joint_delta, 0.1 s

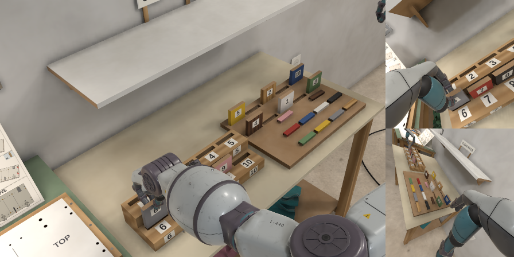R joints 11 62 39 118 88 -87 -19, 508 -531 1081, 0 0 -100, 83 55 0, 119, tips 21 -14 152, 30 130 154, 6 130 155. L joints 89 75 -79 85 83 -39 3, 752 586 892, 2 -1 -100, -99 14 -2, 10, tips 21 -42 153, 29 -72 154, 6 -72 154. Torso joints 472. Base. Camera 98 1066 1824, 53 -55 -64, -75 -66 -7

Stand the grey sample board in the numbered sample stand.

Rt500500500i500500500 L496498499498499505500490t502486496i500510496m500505498
